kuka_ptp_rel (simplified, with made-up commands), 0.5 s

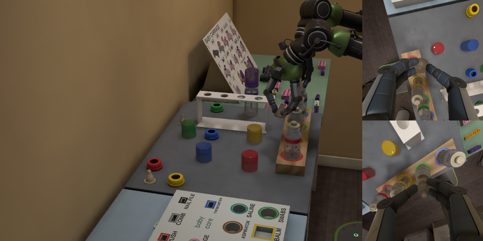R joints -38 0 111 18 -74 154, 401 73 191, 0 0 -100, -42 -91 0, 16, tips 0 -17 145, 12 16 146, -12 15 146. L joints 4 -16 125 3 -66 152, 435 279 194, 9 26 -96, 96 -29 1, 14, tips 0 14 145, 12 -16 146, -12 -18 146. Torso joints 765. Base. Camera 280 1614 831, 29 -85 -45, -95 -30 -5

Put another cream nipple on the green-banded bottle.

R: PTP_REL {A1 0.06, A2 0.01, A3 -0.30, A4 0.08, A5 0.25, A6 -0.14}
R: GRIP(1.0)
R: SET_thumb({thumb_x 0.0, thumb_y -1.0, thumb_z 0.5})
R: SET_index({index_x 0.0, index_y 1.0, index_z 0.5})
L: PTP_REL {A1 -2.42, A2 -3.99, A3 0.99, A4 -2.51, A5 3.28, A6 3.39}
L: GRIP(0.3)
L: SET_thumb({thumb_x 0.0, thumb_y 2.7, thumb_z 1.6})
L: SET_index({index_x 0.0, index_y -0.9, index_z 0.7})
L: SET_middle({middle_x 0.0, middle_y -1.6, middle_z 0.3})
